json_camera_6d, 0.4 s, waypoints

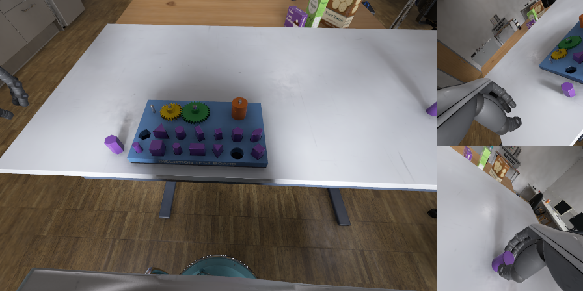R 669 -131 547, 0 55 84, 54 -70 46, 28, tips 15 25 124, 21 68 125, 4 67 125. L -420 -80 377, 0 55 83, -16 82 -55, 20, tips 15 -29 124, 21 -64 125, 4 -65 126. Camera 429, 0 -55 -83
{"right": {"position": [0.669, -0.131, 0.547], "rotation": [-0.844, -0.451, 0.291, 0.537, -0.705, 0.464], "gripper": 0.028, "thumb": [0.015, 0.025, 0.124], "index": [0.021, 0.068, 0.125], "middle": [0.004, 0.067, 0.125]}, "left": {"position": [-0.420, -0.080, 0.377], "rotation": [0.987, 0.131, -0.090, -0.159, 0.823, -0.546], "gripper": 0.020, "thumb": [0.015, -0.029, 0.124], "index": [0.021, -0.064, 0.125], "middle": [0.004, -0.065, 0.126]}}

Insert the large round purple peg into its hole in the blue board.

{"right": {"position": [0.669, -0.130, 0.547], "rotation": [-0.844, -0.447, 0.296, 0.536, -0.703, 0.466], "gripper": 0.010, "thumb": [0.017, 0.041, 0.120], "index": [0.020, 0.058, 0.123], "middle": [0.004, 0.062, 0.123]}, "left": {"position": [-0.420, -0.080, 0.376], "rotation": [0.988, 0.130, -0.089, -0.157, 0.823, -0.546], "gripper": 0.020, "thumb": [0.015, -0.030, 0.124], "index": [0.021, -0.064, 0.125], "middle": [0.004, -0.065, 0.126]}}
